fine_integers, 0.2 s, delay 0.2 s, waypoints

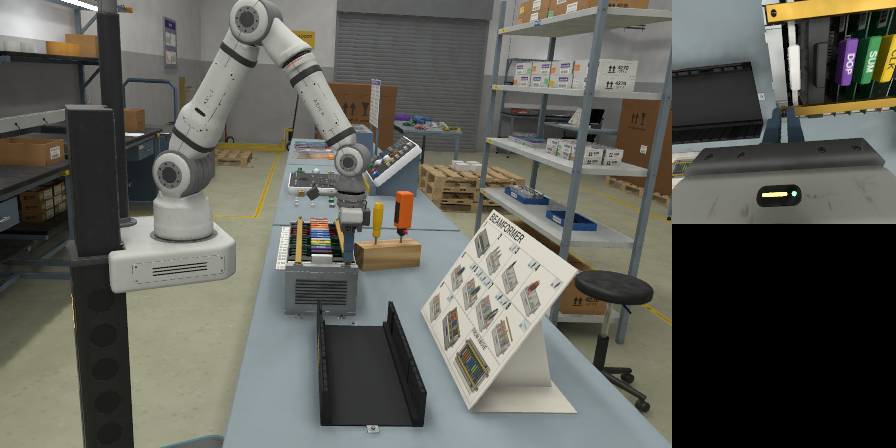R 367 -303 147, 0 0 -100, 42 91 0, 8. Base. Camera -250 -1379 549, 46 85 -26, 88 -46 5
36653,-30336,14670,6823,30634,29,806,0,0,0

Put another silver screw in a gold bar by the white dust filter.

36653,-30336,14670,6866,30667,12,1606,60,0,1
